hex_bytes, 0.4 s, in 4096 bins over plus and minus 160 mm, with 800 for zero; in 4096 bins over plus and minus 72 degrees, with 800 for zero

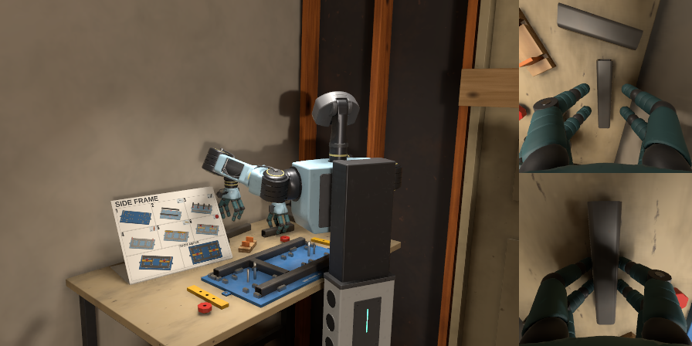R 91 662 2036, 0 100 0, 60 0 -80, 26, tips 18 -21 131, 19 21 131, -19 21 131, -19 -21 131. L -122 585 1992, 0 100 0, -80 0 61, 42, tips 18 29 131, 19 -29 131, -19 -29 131, -19 30 131. Base. Camera 1531, 0 19 98, 100 -1 0

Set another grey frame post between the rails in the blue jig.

7F780579C800800800E928008267E58007CA7D68007CE7C980083D7C88008008008008008009ED800800800800800800800800800800800800800800800
